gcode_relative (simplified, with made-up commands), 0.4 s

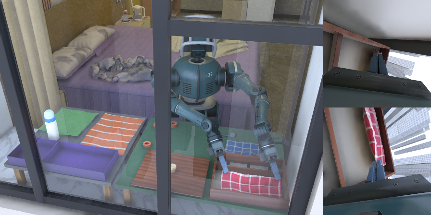R 748 60 79, 71 27 -65, 70 -17 70, 2. L 799 269 80, 72 21 -66, 69 -16 71, 2. Base. Camera 1857 -214 1053, -86 0 -51, 1 100 -1

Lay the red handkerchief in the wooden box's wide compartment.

T1 G91 G1 X-28.5 Y7.0 Z-28.0 A2.7 B10.8 C0.3 S0.0
T2 G91 G1 X-28.7 Y6.7 Z-28.0 A2.5 B10.9 C0.1 S0.0
